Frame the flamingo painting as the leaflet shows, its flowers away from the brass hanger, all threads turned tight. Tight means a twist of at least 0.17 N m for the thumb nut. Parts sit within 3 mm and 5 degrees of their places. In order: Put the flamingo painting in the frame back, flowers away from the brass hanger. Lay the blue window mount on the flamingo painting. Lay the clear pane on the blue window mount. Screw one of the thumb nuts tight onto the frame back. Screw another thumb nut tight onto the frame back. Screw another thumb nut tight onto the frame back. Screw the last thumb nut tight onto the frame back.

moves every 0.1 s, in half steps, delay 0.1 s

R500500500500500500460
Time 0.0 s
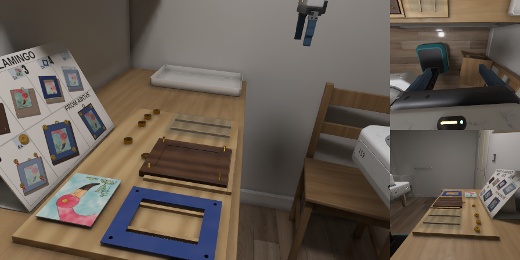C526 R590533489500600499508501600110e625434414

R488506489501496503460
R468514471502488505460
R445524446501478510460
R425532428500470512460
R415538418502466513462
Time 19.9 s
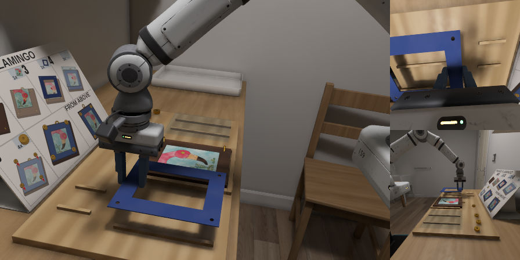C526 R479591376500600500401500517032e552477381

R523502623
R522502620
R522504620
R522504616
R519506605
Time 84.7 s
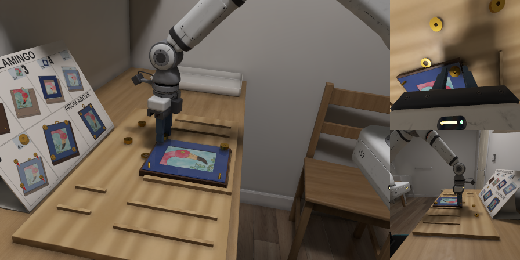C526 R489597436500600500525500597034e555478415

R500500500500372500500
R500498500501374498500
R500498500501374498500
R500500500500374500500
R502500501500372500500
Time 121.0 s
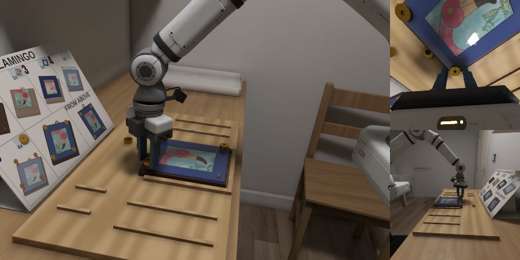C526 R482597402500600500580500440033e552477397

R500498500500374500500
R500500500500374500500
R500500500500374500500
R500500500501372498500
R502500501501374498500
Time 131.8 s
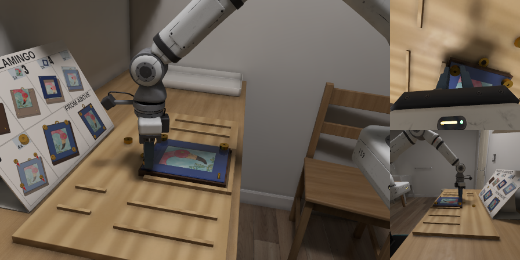C526 R482597402500600500491500600023e551477397

R500500500499626502500
R500500500499626502500
R500500500499626502500
R500500500499628502500
R500500500499628502500
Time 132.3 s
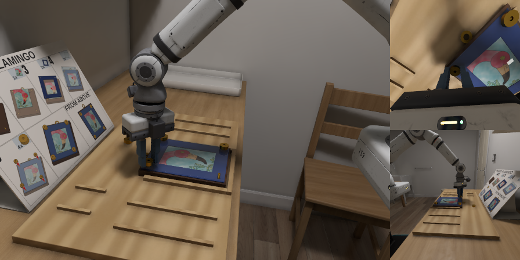C526 R482597402500600500584500554023e551477397

R500500500499628502500
R500500500499626502500
R500500500499626502500
R500500500501628503500
R500500500501628503500
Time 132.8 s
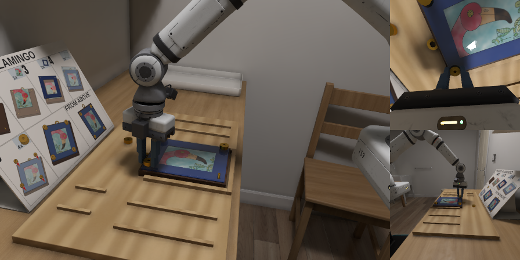C526 R482597402501600500586499449023e551478397

R500500500500626500500
R500500500500600500500
R500500500500554500500
hold
hold
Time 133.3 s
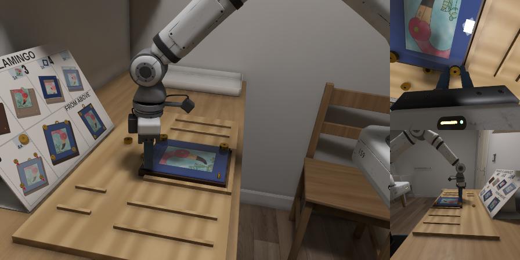C526 R482597402500600500514500401023e551478397

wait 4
R500502500
hold
hold
R500502500500486500511
R500502500500464500500
R500502500500426500500
R500500500500394500500
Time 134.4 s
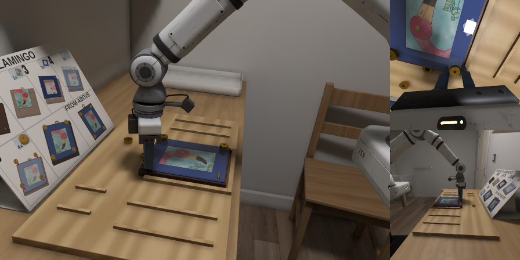C526 R482598402500600500524500403032e551478397

R502498501500378500500
R502498501500374500500
R500500500500374500500
R500500500500374500500
R500500500500374500500
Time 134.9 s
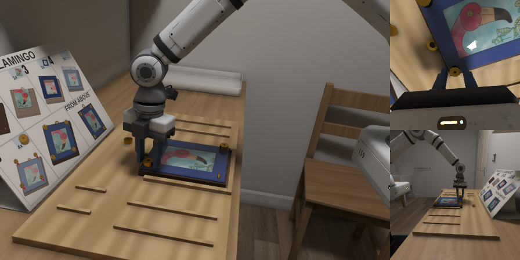C526 R482598402500600500591500458034e551478397

R500498500500372500500
R500498500500372500500
R500500500503374499500
R500500500503374499500
R501500498501374498500
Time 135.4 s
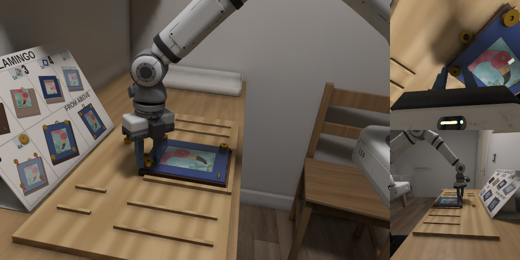C526 R482598402500600500572500570034e551477397

R500500500500372500500
R502500501500372500500
R502498501500374500500
R500498500501374498500
R500500500501374498500
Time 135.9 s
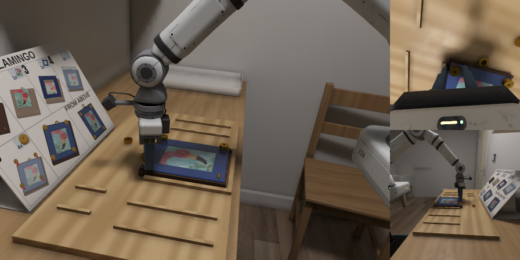C526 R483598402500600500470500595034e551477397

R500500500501372498500
R501500498500374500500
R500500500500374500500
R500500500500374500500
R500498500500372500500
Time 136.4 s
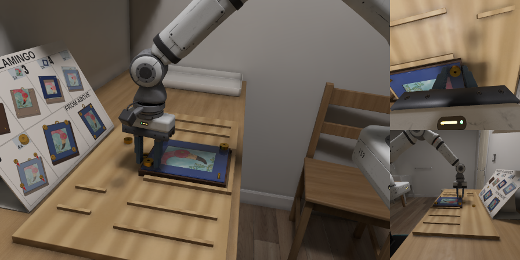C526 R482598402500600500401500517034e551478397

R500498500500372500500
R502500501502374501500
R500500500502374501500
R501500498500382500500
R500498500500422500500
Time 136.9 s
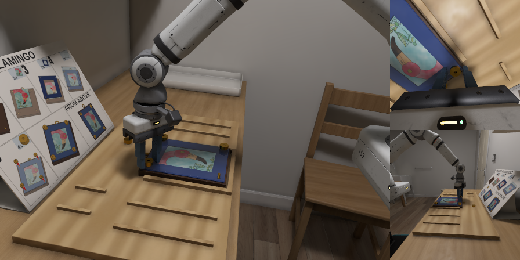C526 R482598402500600500440500420034e551477397

R502500501500468500500
R500500500500494500500
hold
hold
R500498500500516500481
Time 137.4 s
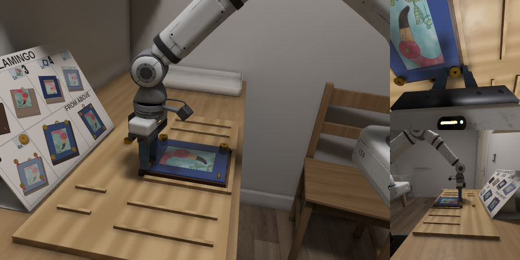C526 R482598402500600500471500404034e551478397

R502498501500536500500
R500498500500574500500
R500500500500604500500
R500500500500622500500
R500500500500626500500
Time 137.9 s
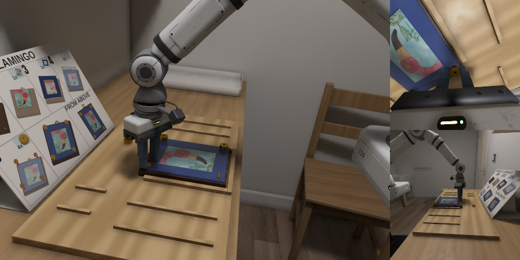C526 R482598402500600500432500427024e551478397

R500500500499628502500
R500500500499628502500
R500500500499626502500
R500500500500626500500
R500500500500626500500
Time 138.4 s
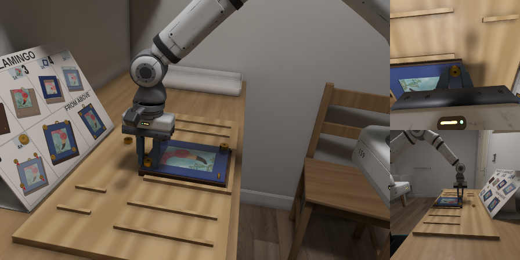C526 R482598402500600500404500527024e551478397

R502500501499628502500
R502500501499628502500
R502500501500628500500
R502500501500626500500
R502500501500626500500
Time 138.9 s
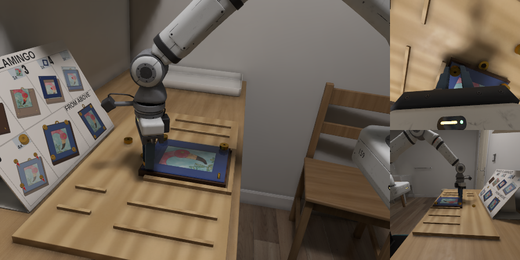C526 R482598402500600500481500598024e551477397

R503500499500626500500
R501500498500626500500
R501500498499628502500
R501500498499628502500
R501500498499626502500
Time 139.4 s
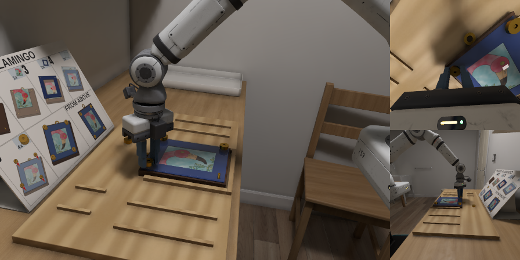C526 R482598402500600500578500562024e551478396

R501500498499626502500
R501500498499626502500
R501500498499628502500
R501500498499628502500
R500500500499626502500
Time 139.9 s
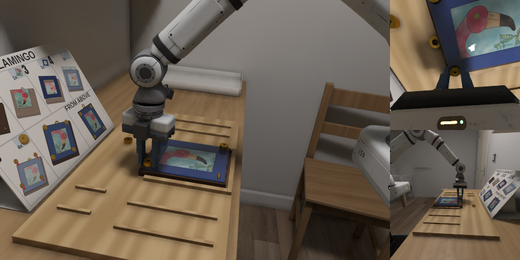C526 R482598402501600500591499458024e551478397

R500500500499626502500
R500500500501618503500
R500500500501578503500
R500500500500534500500
hold
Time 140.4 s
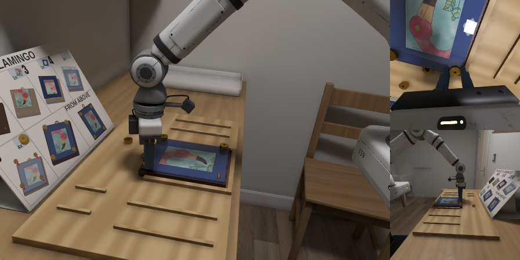C526 R482598402500600500516500401024e551478397

hold
R500500500500484500510
R500500500500462500500
R500500500500426500500
R500500500500396500500
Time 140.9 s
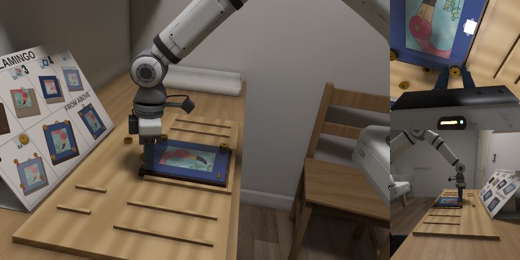C526 R482598402500600500524500403032e551478397

R500500500500378500500
R500498500500374500500
R500498500500372500500
R500498500501372498500
R500500500501372498500
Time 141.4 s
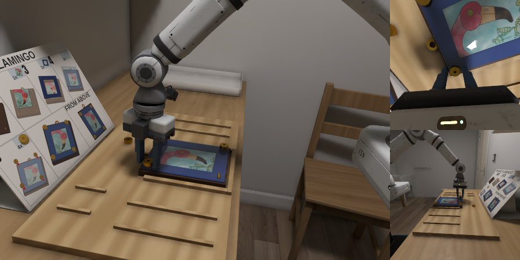C526 R482598402500600500595500468034e551478397

R500500500500372500500
R502500501500374500500
R502500501500374500500
R501500498500372500500
R500500500500372500500
